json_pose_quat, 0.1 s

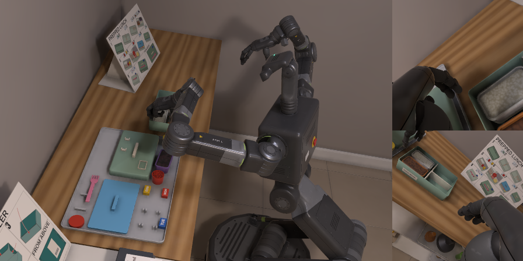R 311 -274 282, 0 0 -100, 94 34 0, 96, tips 15 -12 123, 21 106 124, 4 106 125, -13 107 122, -28 104 102. L 574 90 93, 9 -1 -100, -96 -27 -8, 64, tips 15 -7 124, 24 -86 125, 7 -86 125, -10 -40 66, -21 -39 59. Base. Camera -129 1528 1321, 27 -73 -62, -89 -44 12
{"right": {"position": [0.311, -0.274, 0.282], "rotation": [0.001, 0.575, 0.818, -0.002], "gripper": 0.096, "thumb": [0.015, -0.012, 0.123], "index": [0.021, 0.106, 0.124], "middle": [0.004, 0.106, 0.125], "ring": [-0.013, 0.107, 0.122], "little": [-0.028, 0.104, 0.102]}, "left": {"position": [0.574, 0.090, 0.093], "rotation": [0.023, -0.796, 0.604, -0.040], "gripper": 0.064, "thumb": [0.015, -0.007, 0.124], "index": [0.024, -0.086, 0.125], "middle": [0.007, -0.086, 0.125], "ring": [-0.010, -0.040, 0.066], "little": [-0.021, -0.039, 0.059]}, "base": [0.000, 0.000, 0.000]}

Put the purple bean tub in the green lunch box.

{"right": {"rotation": [0.002, 0.575, 0.818, -0.003]}, "left": {"position": [0.546, 0.133, 0.095], "rotation": [0.005, -0.794, 0.607, -0.042]}}
